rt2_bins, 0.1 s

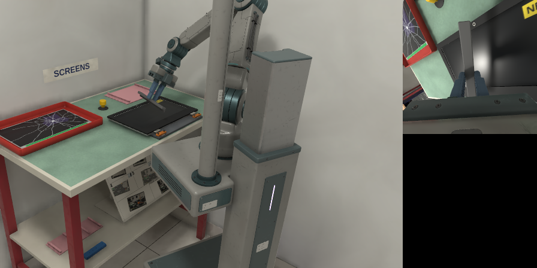R 463 80 94, -7 51 -86, 6 -86 -51, 19. Base. Camera -849 685 669, 75 -49 -45, -51 -86 8

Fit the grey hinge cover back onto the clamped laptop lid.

0 130 125 121 129 127 130 255 128 128 128
